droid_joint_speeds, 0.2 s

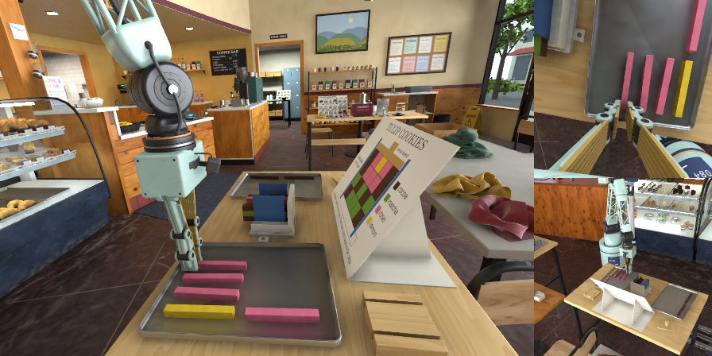R joints -16 26 136 0 18 47, 524 144 31, 0 0 -100, -51 -86 0, 12. Torso joints 58. Base. Camera 489 -356 367, 38 86 -33, 90 -42 -5

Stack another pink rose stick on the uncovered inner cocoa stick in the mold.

[0.00, -0.01, 0.00, 0.00, 0.02, 0.00, 0.94, 0.000, 0.000, 0.000, 0.00]
